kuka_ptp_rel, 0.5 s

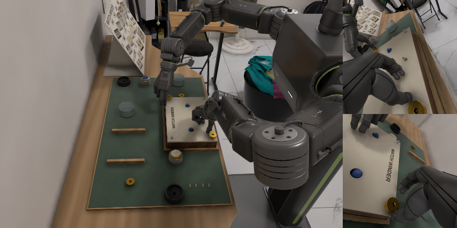R joints 87 51 -102 105 97 -41 -22, 505 -127 886, 1 0 -100, 36 93 0, 39, tips 3 12 104, 15 65 105, 5 62 105, -9 34 56, -18 33 50. L joints 97 41 -117 130 60 -36 32, 377 23 886, -1 1 -100, -34 94 1, 34, tips 12 -16 105, 20 -62 105, 5 -62 105, -8 -34 55, -18 -32 50. Torso joints 692. Base. Camera 551 685 1539, -6 -74 -67, -100 6 3

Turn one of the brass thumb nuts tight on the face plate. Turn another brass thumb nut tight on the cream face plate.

R: PTP_REL {A1 -0.59, A2 -3.32, A3 1.17, A4 -8.97, A5 6.78, A6 -1.73, A7 -8.21}
R: GRIP(25.8)
R: SET_thumb({thumb_x 9.4, thumb_y 8.1, thumb_z -1.3})
R: SET_index({index_x 1.4, index_y 0.6, index_z -0.1})
L: PTP_REL {A1 4.08, A2 8.00, A3 -5.33, A4 2.34, A5 4.52, A6 3.71, A7 -8.51}
L: GRIP(33.5)
L: SET_thumb({thumb_x 0.5, thumb_y 1.5, thumb_z 0.9})
SET_torso({t1 -1.3})
SET_base({forward -0.9, left 0.0, turn_left 0.01})
